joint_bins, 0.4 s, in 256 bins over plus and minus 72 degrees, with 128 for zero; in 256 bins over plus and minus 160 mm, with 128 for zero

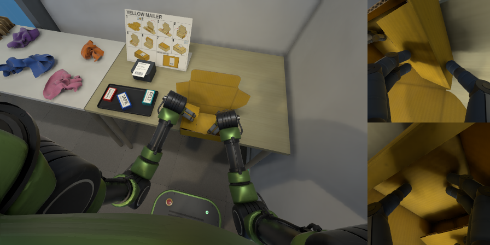R joints -22 3 102 -19 -70 -128, 531 -47 21, 7 24 -97, -91 41 4, 55, tips 0 -37 145, 12 36 146, -12 35 147. L joints -13 2 112 -21 -88 -96, 539 109 75, 26 -39 -88, 43 87 -26, 56, tips 0 37 146, 12 -36 147, -12 -36 147. Torso joints 558. Base. Camera 94 16 806, 47 12 -87, 24 -97 0

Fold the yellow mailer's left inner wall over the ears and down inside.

128 128 128 128 128 128 113 128 128 128 128 128 129 128 128 128 111 131 117 95 116 152 111 128 128 128 128 129 127 128 128 128 128 128 128 128
